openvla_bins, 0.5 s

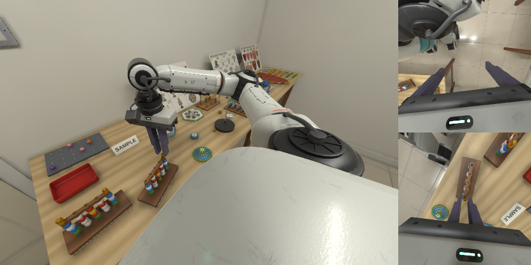R -131 64 481, 0 77 63, -96 -17 21, 19. L -251 323 -83, 0 77 64, -50 55 -67, 128. Base. Head -60 39. Camera 486, 0 -77 -63

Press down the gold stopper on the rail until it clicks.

128 137 135 128 128 128 38 128 128 128 128 128 128 255 128 128 128 128 128
